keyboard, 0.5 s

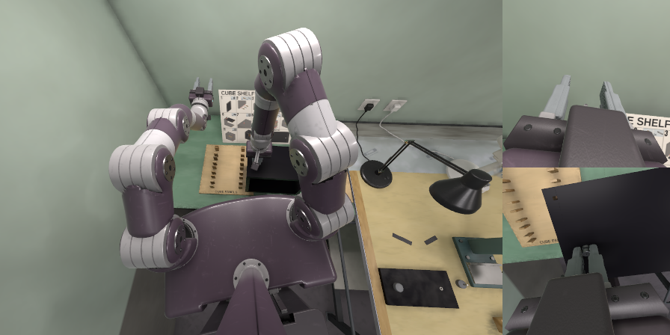R 24 705 352, -5 100 1, 100 5 -1, 13. L -210 603 699, 4 -2 100, 100 5 -4, 48. Base. Camera 1757, 0 91 41, 100 0 0

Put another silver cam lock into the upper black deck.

R> a1 r1 w2 x12
